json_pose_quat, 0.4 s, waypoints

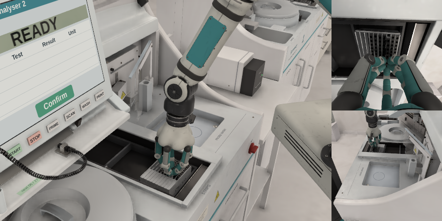R 286 420 64, -6 6 -100, -99 13 7, 7, tips 0 -14 145, 14 -3 145, 5 6 147, -7 10 146, -9 -3 146. Camera -553 695 792, 82 -24 -52, -26 -96 4
{"arm": {"position": [0.286, 0.420, 0.064], "rotation": [0.004, 0.659, -0.750, -0.044], "gripper": 0.007, "thumb": [0.000, -0.014, 0.145], "index": [0.014, -0.003, 0.145], "middle": [0.005, 0.006, 0.147], "ring": [-0.007, 0.010, 0.146], "little": [-0.009, -0.003, 0.146]}}

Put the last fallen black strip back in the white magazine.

{"arm": {"position": [0.283, 0.418, 0.062], "gripper": 0.000, "thumb": [0.001, -0.006, 0.142], "index": [0.003, -0.004, 0.140], "middle": [-0.007, -0.006, 0.136], "ring": [0.000, 0.002, 0.140], "little": [0.000, 0.007, 0.138]}}
